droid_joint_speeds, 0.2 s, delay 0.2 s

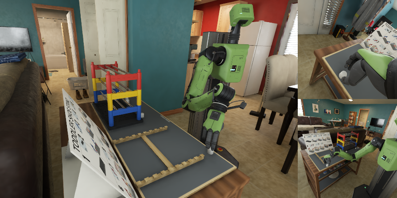R joints 23 26 106 -102 43, 538 -364 53, 0 0 -100, 68 -73 0, 30, tips 15 24 124, 24 70 126, 7 69 125, -10 40 66. Torso joints 588. Base. Camera 1027 -725 441, -92 17 -34, 17 99 3

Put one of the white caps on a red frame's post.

[-0.04, -0.02, -0.08, 0.09, 0.00, 0.64, 0.000, 0.000, 0.000, 0.000, 0.000, 0.000, 0.000, 0.000, 0.000, 0.000, 0.000, 0.000, 0.000, 0.000, 0.000, 0.00]
